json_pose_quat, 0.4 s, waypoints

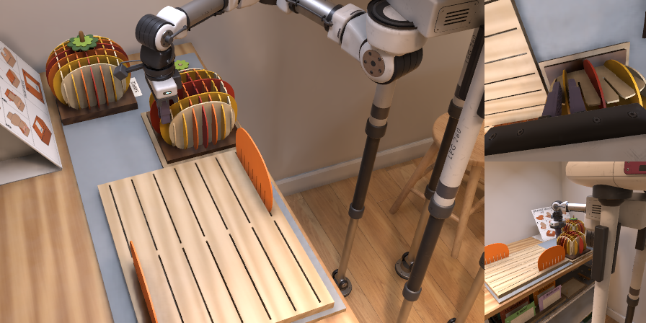R 711 -176 131, 0 0 -100, 2 -100 0, 13. Base. Camera 926 901 1016, -26 -68 -69, -94 35 1
{"arm": {"position": [0.711, -0.176, 0.131], "rotation": [0.002, 1.000, 0.009, 0.001], "gripper": 0.013}, "base": [0.000, 0.000, 0.000]}

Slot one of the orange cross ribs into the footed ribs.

{"arm": {"position": [0.698, -0.168, 0.227], "rotation": [0.001, 0.998, -0.063, 0.000]}}
